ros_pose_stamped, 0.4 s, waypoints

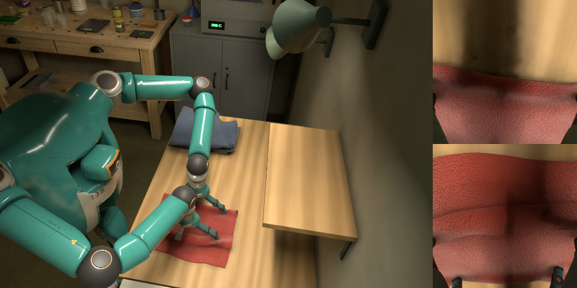R 392 54 812, -4 14 -99, -99 -14 2, 126, tips 0 -102 126, 12 102 129, -12 103 128. L 378 165 801, -2 -1 -100, 98 18 -2, 126, tips 0 104 125, 12 -102 129, -12 -102 129. Base. Camera 682 -506 1783, -25 71 -66, 93 35 3
right_pose: {position: {x: 0.3923, y: 0.0537, z: 0.8123}, orientation: {x: -0.752, y: 0.655, z: 0.060, w: 0.040}}
right_gripper: {position: 0.1261}
right_thumb: {thumb_x: 0.0000, thumb_y: -0.1017, thumb_z: 0.1256}
right_index: {index_x: 0.0115, index_y: 0.1020, index_z: 0.1289}
right_middle: {middle_x: -0.0115, middle_y: 0.1027, middle_z: 0.1284}
left_pose: {position: {x: 0.3779, y: 0.1651, z: 0.8014}, orientation: {x: -0.640, y: -0.769, z: 0.011, w: 0.001}}
left_gripper: {position: 0.1261}
left_thumb: {thumb_x: 0.0000, thumb_y: 0.1035, thumb_z: 0.1247}
left_index: {index_x: 0.0115, index_y: -0.1022, index_z: 0.1285}
left_middle: {middle_x: -0.0115, middle_y: -0.1019, middle_z: 0.1288}
base: {forward: 0.0000, left: 0.0000, turn_left: 0.000}

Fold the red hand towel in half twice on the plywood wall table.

right_pose: {position: {x: 0.3925, y: 0.0540, z: 0.8082}, orientation: {x: -0.752, y: 0.655, z: 0.061, w: 0.039}}
right_thumb: {thumb_x: 0.0000, thumb_y: -0.1024, thumb_z: 0.1250}
right_index: {index_x: 0.0115, index_y: 0.1020, index_z: 0.1287}
right_middle: {middle_x: -0.0115, middle_y: 0.1025, middle_z: 0.1288}
left_pose: {position: {x: 0.3776, y: 0.1660, z: 0.7969}, orientation: {x: -0.637, y: -0.770, z: 0.014, w: 0.006}}
left_thumb: {thumb_x: 0.0000, thumb_y: 0.1006, thumb_z: 0.1267}
left_index: {index_x: 0.0115, index_y: -0.1041, index_z: 0.1264}
left_middle: {middle_x: -0.0115, middle_y: -0.1038, middle_z: 0.1279}
base: {forward: -0.0002, left: 0.0000, turn_left: 0.000}
